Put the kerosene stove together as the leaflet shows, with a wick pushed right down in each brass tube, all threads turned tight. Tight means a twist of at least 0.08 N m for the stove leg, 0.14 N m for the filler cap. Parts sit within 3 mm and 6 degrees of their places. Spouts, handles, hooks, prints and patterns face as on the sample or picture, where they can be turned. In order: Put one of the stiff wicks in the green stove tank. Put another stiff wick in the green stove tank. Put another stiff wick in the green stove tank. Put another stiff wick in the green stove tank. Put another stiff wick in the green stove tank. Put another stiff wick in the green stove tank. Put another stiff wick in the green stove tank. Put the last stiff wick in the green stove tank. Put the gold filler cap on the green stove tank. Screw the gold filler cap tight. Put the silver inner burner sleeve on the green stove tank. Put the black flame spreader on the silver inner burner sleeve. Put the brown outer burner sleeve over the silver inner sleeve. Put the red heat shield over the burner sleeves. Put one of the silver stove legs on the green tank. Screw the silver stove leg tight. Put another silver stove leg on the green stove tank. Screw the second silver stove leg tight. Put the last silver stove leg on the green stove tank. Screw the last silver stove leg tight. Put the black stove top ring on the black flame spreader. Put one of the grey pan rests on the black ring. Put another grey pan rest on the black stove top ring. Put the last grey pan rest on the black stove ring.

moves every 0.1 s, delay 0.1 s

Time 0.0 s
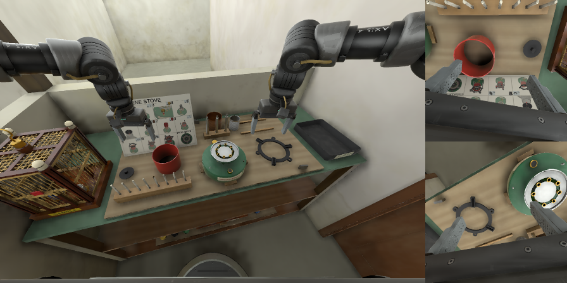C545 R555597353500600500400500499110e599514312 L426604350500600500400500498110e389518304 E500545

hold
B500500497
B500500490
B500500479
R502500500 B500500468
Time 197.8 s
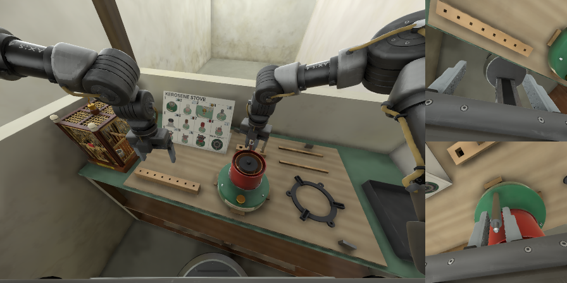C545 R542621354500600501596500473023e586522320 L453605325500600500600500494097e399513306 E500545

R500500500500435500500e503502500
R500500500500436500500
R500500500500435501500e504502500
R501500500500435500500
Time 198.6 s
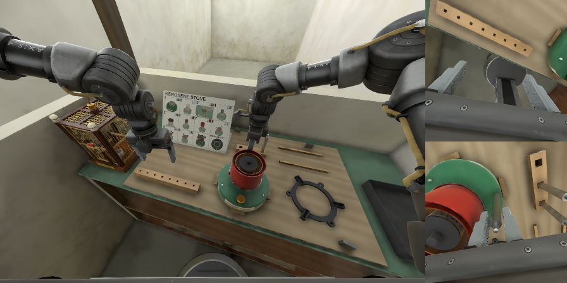C545 R543620354499600500513500599023e586522320 L453605325500600500600500494097e399513306 E500545

R500500500500435500500e501503501
R500500500500437500500
R499500500500445500500
R500500500500457500477
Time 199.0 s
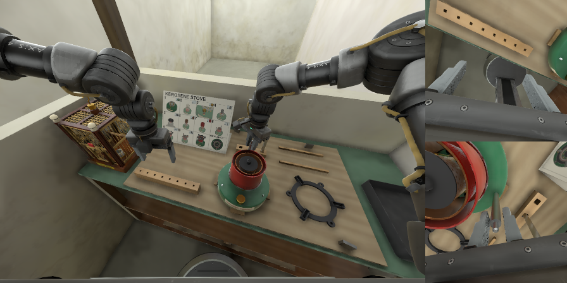C545 R542620354500600499429500570023e585521320 L453605325500600500600500494097e399513306 E500545

R500499500500474500500
R501499500500490500500
R500500500500509500500
R500500499500526500500
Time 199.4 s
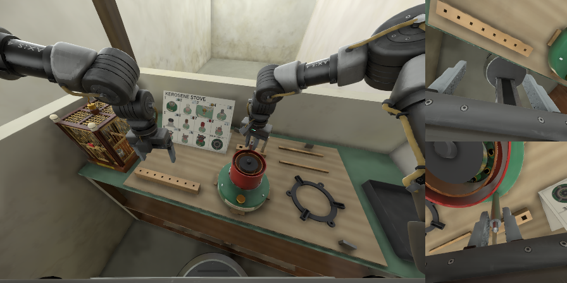C545 R543620355500600499417500556015e585520319 L453605325500600500600500494097e399513306 E500545

R500500500500544500500
R500500500500557500500
R500500500500564500500
R500500500500566500500
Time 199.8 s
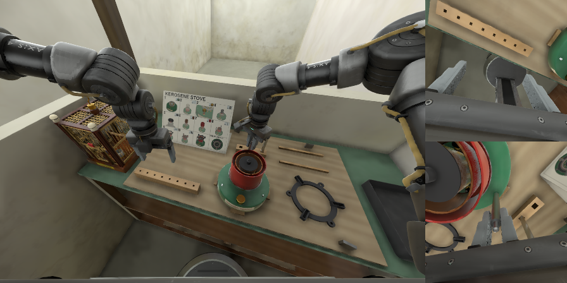C545 R543620354500600500459500591015e588524320 L453605325500600500600500494097e399513306 E500545

R500500500500565501500
R499500500500564501500
R499500500500564500500e505510502
R499500500500566500500
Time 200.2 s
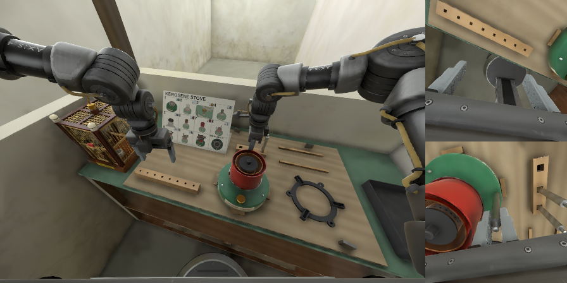C545 R543620354500600500543500590015e590529321 L453605325500600500600500494097e399513306 E500545

R499500500500565500500e502505501
R499500501500565500500e501501500
R499500501500565500500
R500501501500565500500e499498500
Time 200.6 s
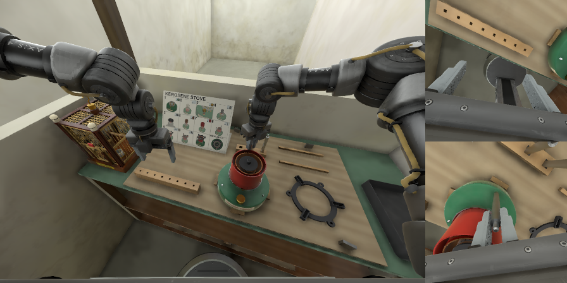C545 R542620354500600500596500527015e591531322 L453605325500600500600500494097e399513306 E500545

R500501501500566500500
R500501501500565500500e497494499
R500501501500565500500
R500501501500565500500e497498500
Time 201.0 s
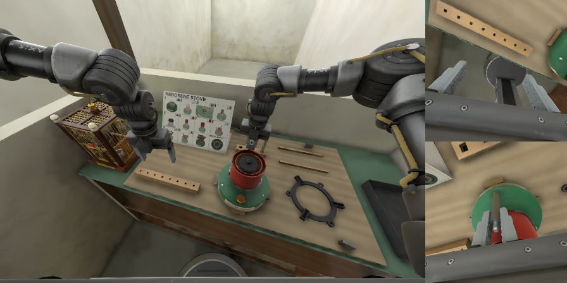C545 R542621354500600500583500444015e590530322 L453605325500600500600500494097e399513306 E500545

R500501501500565500500e498499500
R500501501500565500500e498499500
R500501501500565500500e499499500
R501501501500565500500
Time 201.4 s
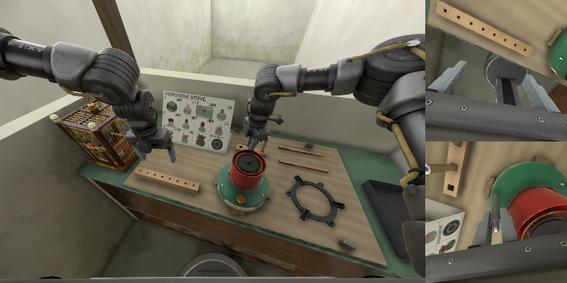C545 R542620355501600500512500401015e590530322 L454605325500600500600500494097e399513306 E500545

R501501500500565500500e499498500
R501501500500565500500
R501501500500564500500e499499500
R501501500500563500500e500500500
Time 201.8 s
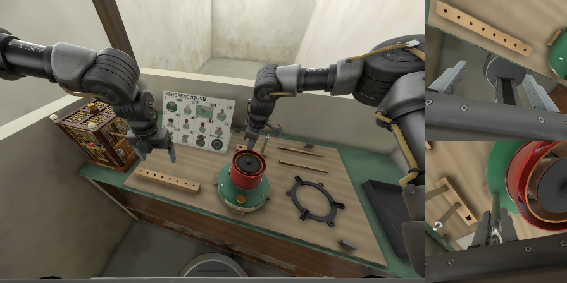C545 R542621355501600500425500433015e590531322 L454605325500600500600500494097e399513306 E500545

R501501500500555500500
R500501500500543500510
R500501500500526500508
R500501500500513500500
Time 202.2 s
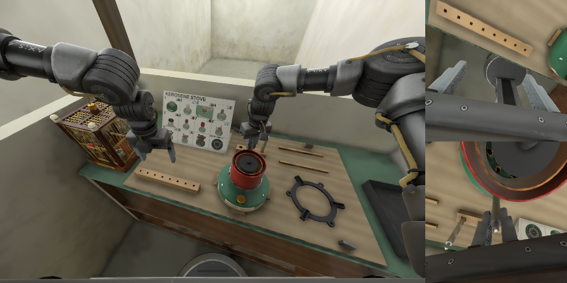C545 R542621355500600499401500487020e590532322 L453605325500600500600500494097e399513306 E500545

hold
R500499500
hold
hold
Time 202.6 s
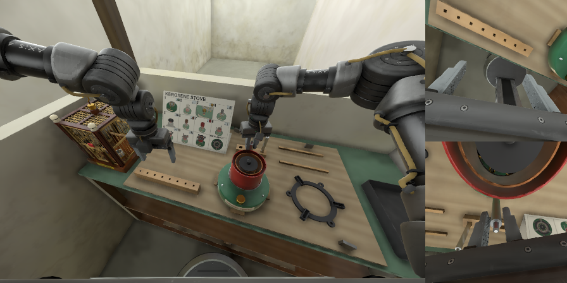C545 R543621355500600499400500491023e590532322 L453605325500600500600500494097e399513306 E500545

hold
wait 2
R500500499500487500500
R500500499500472500500e497494499
R500500500500454500500
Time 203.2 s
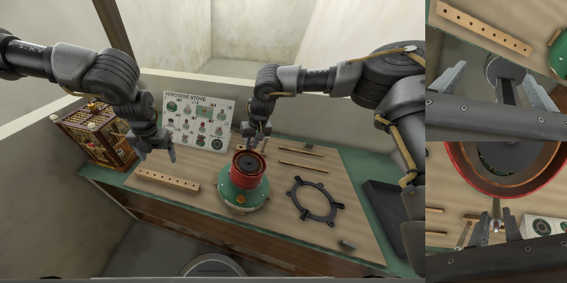C545 R543621354500600499403500475023e590531322 L453605325500600500600500494097e399513306 E500545

R500500500500444500500e494486497
R499500500500438500500
R499500499500435500500
R499499500500434500500
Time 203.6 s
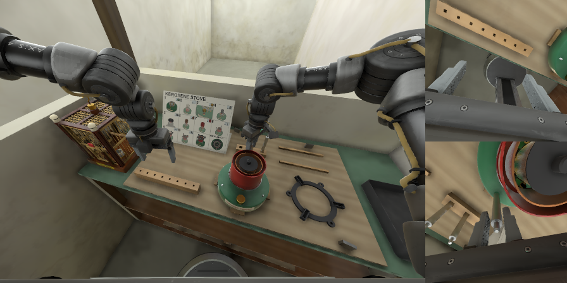C545 R542621355501600500440500420023e588527321 L453605325500600500600500494097e399513306 E500545

R500499500500434500500e495486496
R500500500500434500500
R500500500500435500500e497493498
R500500499500435500500
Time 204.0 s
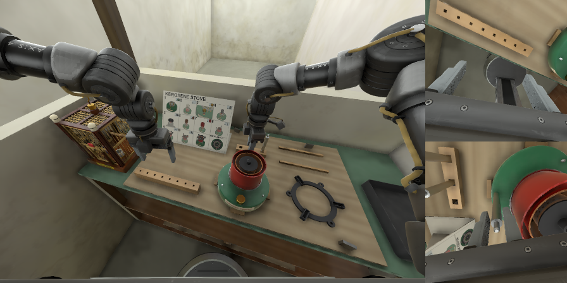C545 R542621355501600500522500402023e586523320 L453605325500600500600500494097e399513306 E500545

R500500500500435500500e502499499
R501500500501435500500
R501500499500435500500e503502500
R500499499500435500500
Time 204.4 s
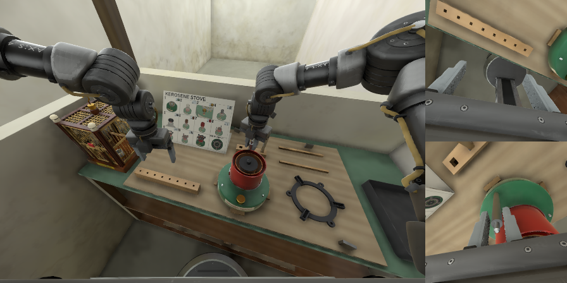C545 R542621355500600501588500452023e586522320 L453605325500600500600500494097e399513306 E500545

R499500500500435500500e503503501
R500500500500434500500
R500500500500434500500e502501500
R501500500500435500500e500501500
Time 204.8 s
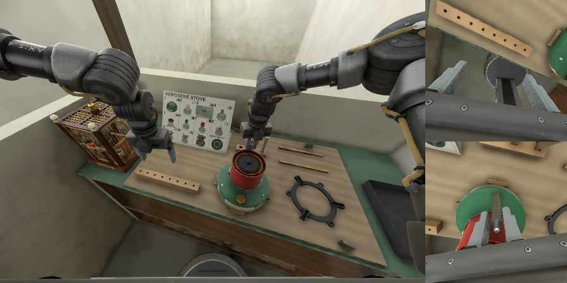C545 R542621354500600500593500536023e586522320 L453605325500600500600500494097e399513306 E500545

R500500500500435500500
R501500500500435500500e501501500
R500499500500434500500
R500500500500435501500e503504501
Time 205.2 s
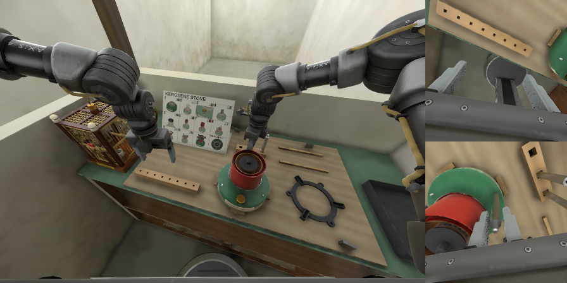C545 R543621355500600500534500594023e587522320 L454605325500600500600500494097e399513306 E500545

R500500500500434500500
R500500500500435500500e501503501
R500499500500437500500
R500500500500446500500
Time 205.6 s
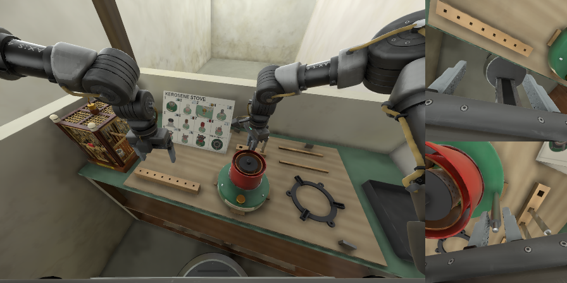C545 R542621355500600500451500587023e586522320 L453605325500600500600500494097e399513306 E500545

R500500500500458500477
R500500499500475500500
hold
R500500500500509500500
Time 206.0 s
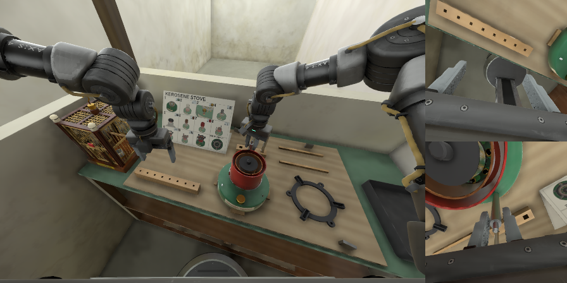C545 R543621354500600499415500552015e585520319 L454605325500600500600500494097e399513306 E500545

R500500500500526500500
R500500500500545500500
R500500500500557500500
R500500500500563500500
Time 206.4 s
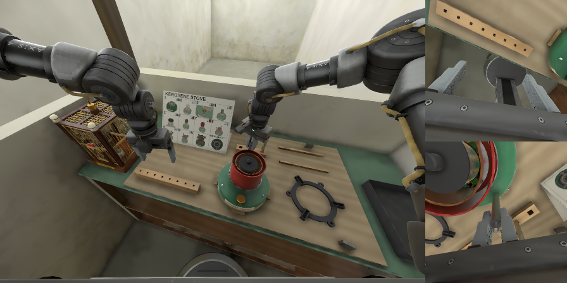C545 R543621354500600500450500587015e587523320 L453605325500600500600500494097e399513306 E500545

R500500500500565500500
R500500500500565500500
R500500500500565500500
R500500500500565500500e505509502
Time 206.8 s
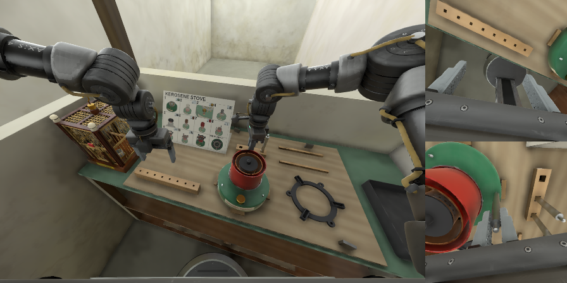C545 R543621354500600500523500597015e590529321 L453605325500600500600500494097e399513306 E500545

R500500500500566501500
R500500500500566500500e502505501
R500500501500565500500e500501500
R500500501500564500500
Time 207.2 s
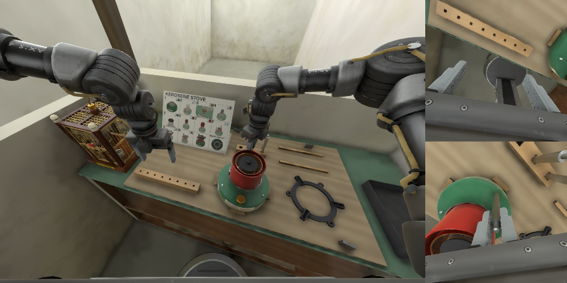C545 R543621354500600500593500536015e591531322 L453605325500600500600500494097e399513306 E500545

R500500501500565500500e499499500
R500500501500566500500
R500500501500565500500e498498500
R500500501500565500500e499499500
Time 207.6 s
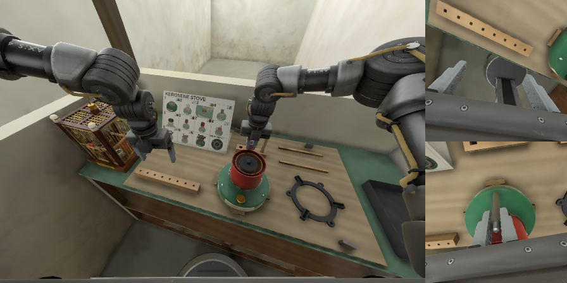C545 R542621355500600500593500463015e590532322 L453605325500600500600500494097e399513306 E500545

R500500501501565500500e498498500
R500500501500565500500e498498500
R500500501500565500500
R500500501500565500500e499496499
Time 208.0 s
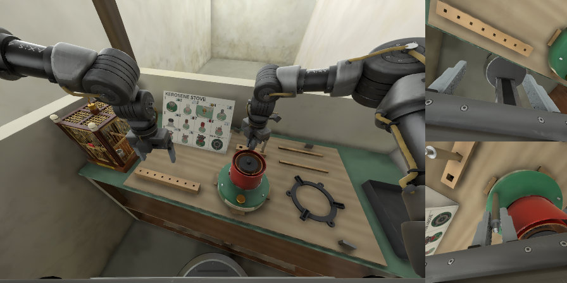C545 R542621355501600500533500406015e590531322 L453605325500600500600500494097e399513306 E500545

R500500501500565500500
R500500500500565500500e498496499
R500500501500566500500e500500500
R500500500500565500500e499499500
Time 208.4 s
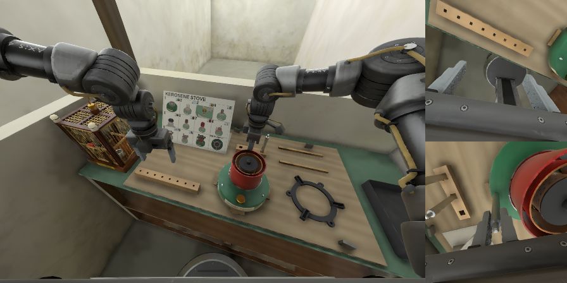C545 R542621355500600499441500419015e590530322 L453605325500600500600500494097e399513306 E500545

R501500500500564500500e500499500
R501500500500554500500
R501500500500543500510
R500500500500526500508
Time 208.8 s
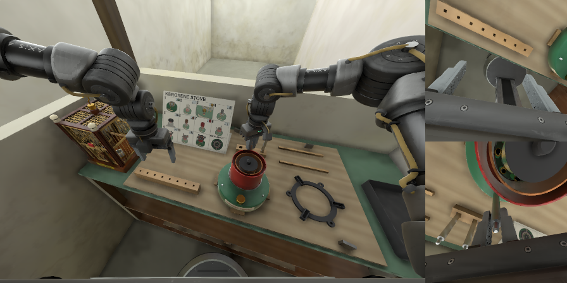C545 R543621354500600499402500480015e590532322 L454605325500600500600500494097e399513306 E500545

R500500500500513500500
hold
hold
hold
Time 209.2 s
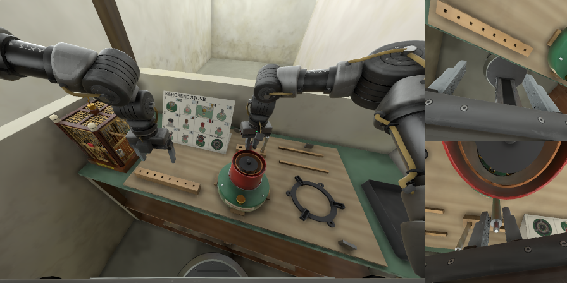C545 R543621355500600499400500491023e590532322 L453605325500600500600500494097e399513306 E500545

R500500500
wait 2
R500500500500487500500
R500500500500472500500e496493499
R500499500500454500500
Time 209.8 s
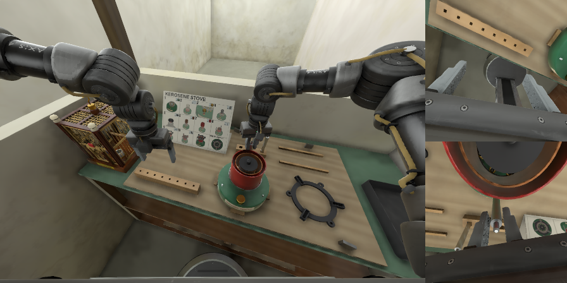C545 R543621355500600499402500481023e590532322 L453605325500600500600500494097e399513306 E500545

R500499500500443500500
R500499499500437500500e494487497
R500500499500435500500
R500500499501435500500
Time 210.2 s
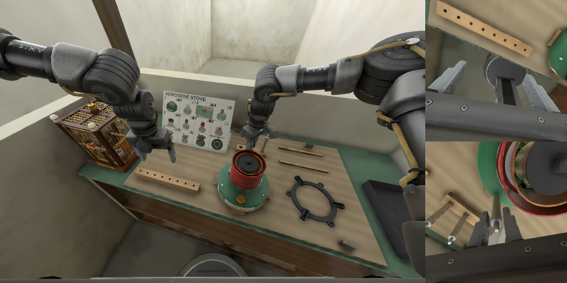C545 R543621355501600500449500414023e588527321 L453605325500600500600500494097e399513306 E500545

R499500500500435500500e493487497
R500500500500434500500
R500500500500435500500e496493498
R500500499500436500500
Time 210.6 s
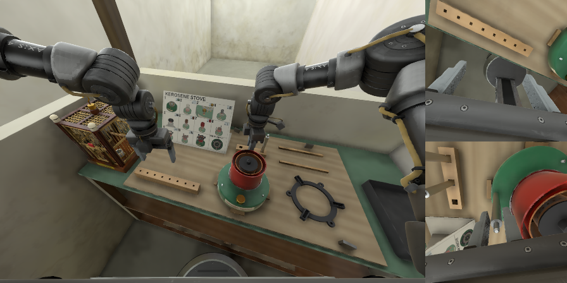C545 R542621355501600500522500402023e586523320 L453605325500600500600500494097e399513306 E500545

R500500500500435500500e502501500
R500499500500436500500
R500500500500435500500e504504501
R500500500501435500500
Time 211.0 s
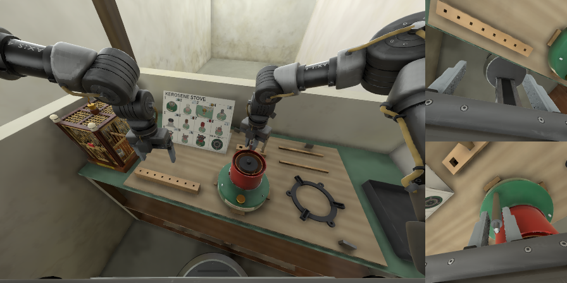C545 R542621355500600500588500452023e586522320 L453605325500600500600500494097e399513306 E500545

R500500499500435500500e503502500
R500499500500434500500
R501500500500434500500e502501500
R501500500500435500500
